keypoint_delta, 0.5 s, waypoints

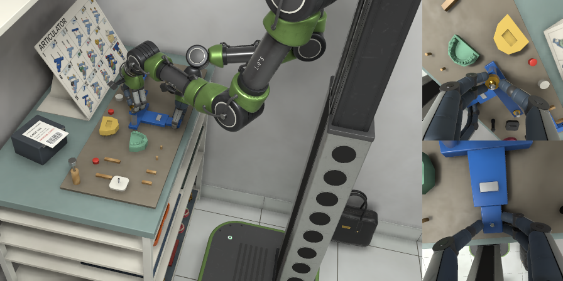R -37 1058 1222, -20 98 4, 21 0 98, 28, tips 0 -23 145, 12 22 146, -12 22 145. L -176 984 1201, 0 100 -1, -62 1 78, 16, tips 0 19 144, 12 -15 146, -12 -14 146. Base. Camera 1947, 5 68 73, 100 -8 0

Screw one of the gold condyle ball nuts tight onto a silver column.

R500500500504500515498500486t500524490i500482494m500480493 L502500500527499491473499509t500492497i500504498m500510496 B500500500
